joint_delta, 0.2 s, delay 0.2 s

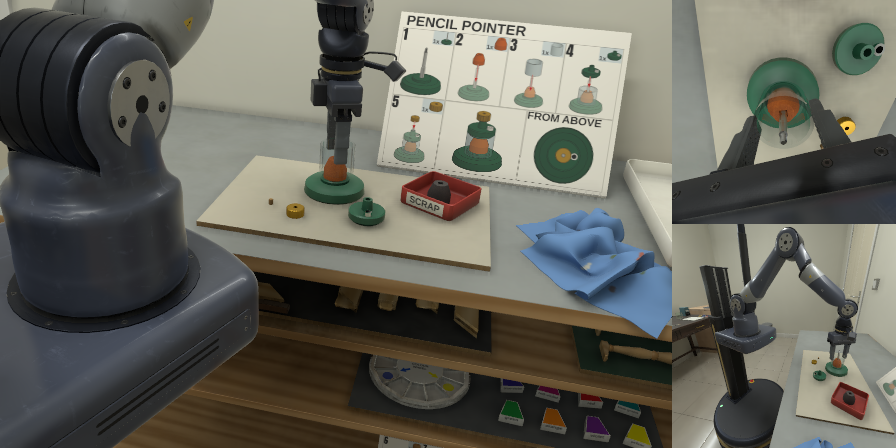R joints -10 54 74 0 51 -125, 573 92 87, -1 0 -100, -71 -71 1, 56. Torso joints 503. Base. Camera -215 -417 451, 74 47 -47, 56 -83 5

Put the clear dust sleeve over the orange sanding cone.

R500507501500491501495 B500500500
